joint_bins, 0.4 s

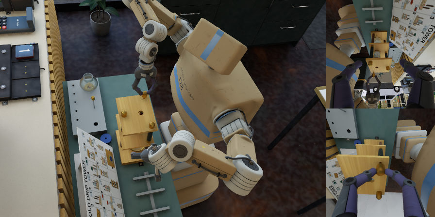R joints 132 18 -89 121 -67 35 31, 273 -69 331, 2 19 -98, -99 11 0, 17, tips 0 -17 145, 0 17 146. L joints 144 45 -118 98 -68 57 -33, 368 234 397, -5 -50 -86, 99 -10 0, 90, tips 0 54 146, 0 -53 147. Torso joints 462. Base. Camera 614 665 1436, -29 -47 -83, -93 35 13

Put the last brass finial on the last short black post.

126 127 128 130 129 125 130 6 128 128 128 128 128 128 128 128 128 128 128 128 128 183 128 128 128 128 128 128 128 128 128 128
